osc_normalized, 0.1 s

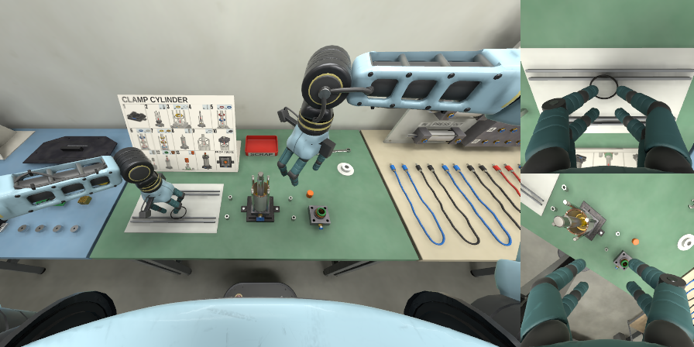R 393 -100 269, 0 -1 -100, 62 -79 1, 57, tips 19 -36 131, 19 36 131, -19 36 131, -19 -36 131. L 391 304 65, -1 0 -100, 2 100 0, 23, tips 18 20 131, 19 -20 131, -19 -19 131, -19 19 131. Base. Head 0 54. Camera 127 1 622, 58 0 -81, 0 -100 0

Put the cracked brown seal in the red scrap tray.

[0.023, 0.138, -0.039, -0.006, -0.009, 0.014, -0.03, 0.000, 0.000, 0.000, 0.000, 0.000, 0.000, 0.000, 0.000, 0.000, 0.000, 0.000, 0.000, -0.001, 0.002, -0.001, 0.000, 0.000, 0.000, 0.60, 0.000, 0.000, 0.000, 0.000, 0.000, 0.000, 0.000, 0.000, 0.000, 0.000, 0.000, 0.000, 0.000, 0.000, 0.000, 0.000, 0.000]
